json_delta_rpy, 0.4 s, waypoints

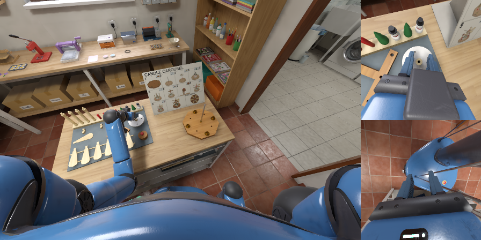R 83 -216 697, -34 1 -94, -58 79 22, 40. L 591 328 858, 65 -8 -75, -13 -99 0, 36. Base. Camera 103 2 1498, 58 2 -82, 3 -100 0

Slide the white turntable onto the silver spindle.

{"right": {"position": {"x": 0.1, "y": 0.2, "z": 0.3}}, "left": {"position": {"x": 0.2, "y": 0.0, "z": -11.4}}, "base": {"forward": -0.1, "left": 0.1, "turn_left": 0.0}}
